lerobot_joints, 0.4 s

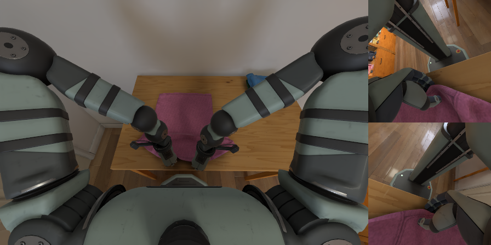R joints 129 13 53 143 32 -12 -119, 241 -82 25, 33 -18 -93, -81 46 -37, 24, tips 12 21 105, 17 58 105, 4 58 105, -11 56 102. L joints 125 17 55 141 37 -13 -121, 257 82 24, 32 18 -93, 79 49 37, 25, tips 12 -21 105, 18 -58 105, 3 -58 105, -10 -56 102. Torso joints 646. Base. Head 0 60. Camera 120 0 562, 50 0 -87, 0 -100 0
{"right_j1.pos": 129.0, "right_j2.pos": 13.3, "right_j3.pos": 52.9, "right_j4.pos": 143.2, "right_j5.pos": 32.0, "right_j6.pos": -12.3, "right_j7.pos": -119.5, "right_grip.pos": 30, "right_thumb_x.pos": 12.3, "right_thumb_y.pos": 20.7, "right_thumb_z.pos": 104.7, "right_index_x.pos": 17.5, "right_index_y.pos": 58.0, "right_index_z.pos": 105.5, "right_middle_x.pos": 3.8, "right_middle_y.pos": 57.5, "right_middle_z.pos": 105.4, "right_ring_x.pos": -10.5, "right_ring_y.pos": 55.9, "right_ring_z.pos": 102.0, "left_j1.pos": 125.4, "left_j2.pos": 17.0, "left_j3.pos": 55.3, "left_j4.pos": 140.6, "left_j5.pos": 37.1, "left_j6.pos": -13.3, "left_j7.pos": -121.4, "left_grip.pos": 31, "left_thumb_x.pos": 12.3, "left_thumb_y.pos": -20.6, "left_thumb_z.pos": 104.6, "left_index_x.pos": 17.8, "left_index_y.pos": -58.2, "left_index_z.pos": 105.4, "left_middle_x.pos": 3.3, "left_middle_y.pos": -57.9, "left_middle_z.pos": 105.1, "left_ring_x.pos": -10.2, "left_ring_y.pos": -55.9, "left_ring_z.pos": 102.3, "t1.pos": 646.4, "forward.pos": 0.0, "left.pos": 0.0, "turn_left.pos": 0.0, "pan.pos": 0.0, "tilt.pos": 60.1}

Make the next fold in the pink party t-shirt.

{"right_j1.pos": 128.7, "right_j2.pos": 13.4, "right_j3.pos": 53.0, "right_j4.pos": 143.7, "right_j5.pos": 31.7, "right_j6.pos": -12.0, "right_j7.pos": -119.2, "right_grip.pos": 30, "right_thumb_x.pos": 12.4, "right_thumb_y.pos": 20.3, "right_thumb_z.pos": 104.4, "right_index_x.pos": 17.3, "right_index_y.pos": 58.2, "right_index_z.pos": 105.3, "right_middle_x.pos": 3.8, "right_middle_y.pos": 57.9, "right_middle_z.pos": 105.4, "right_ring_x.pos": -11.0, "right_ring_y.pos": 58.6, "right_ring_z.pos": 102.4, "left_j1.pos": 124.7, "left_j2.pos": 17.6, "left_j3.pos": 55.7, "left_j4.pos": 140.9, "left_j5.pos": 37.2, "left_j6.pos": -13.8, "left_j7.pos": -121.4, "left_grip.pos": 30, "left_thumb_x.pos": 12.6, "left_thumb_y.pos": -20.8, "left_thumb_z.pos": 104.0, "left_index_x.pos": 17.7, "left_index_y.pos": -58.1, "left_index_z.pos": 105.2, "left_middle_x.pos": 3.3, "left_middle_y.pos": -58.1, "left_middle_z.pos": 105.0, "left_ring_x.pos": -10.5, "left_ring_y.pos": -58.2, "left_ring_z.pos": 102.3, "t1.pos": 646.5, "forward.pos": 0.0, "left.pos": -0.2, "turn_left.pos": 0.0, "pan.pos": 0.0, "tilt.pos": 60.1}
